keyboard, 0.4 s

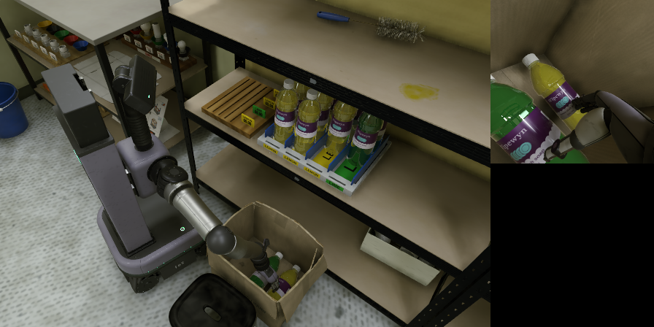R 93 1422 633, -15 98 13, 75 20 -63, 81, tips 13 -8 104, 18 88 105, 3 86 106, -11 88 103. Base. Camera 1521, 0 74 67, 100 0 0

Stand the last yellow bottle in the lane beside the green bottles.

> d13 r12 s12 k8 l9 ring 0 -1 0
